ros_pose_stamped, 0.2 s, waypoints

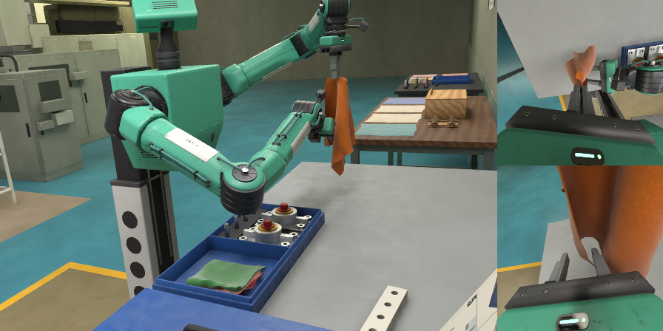R 485 209 200, 0 84 -54, 100 -1 -1, 45. L 528 225 399, -1 0 -100, -34 -94 1, 3. Base. Camera 871 -1184 526, -42 87 -27, 91 41 -7
right_pose: {position: {x: 0.4854, y: 0.2091, z: 0.2000}, orientation: {x: -0.623, y: -0.616, z: -0.339, w: 0.342}}
right_gripper: {position: 0.0448}
left_pose: {position: {x: 0.5281, y: 0.2250, z: 0.3994}, orientation: {x: 0.985, y: -0.173, z: -0.005, w: 0.002}}
left_gripper: {position: 0.0029}
base: {forward: 0.0000, left: 0.0000, turn_left: 0.000}

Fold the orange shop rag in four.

right_pose: {position: {x: 0.4859, y: 0.2119, z: 0.1999}, orientation: {x: -0.623, y: -0.616, z: -0.340, w: 0.343}}
left_gripper: {position: 0.0059}
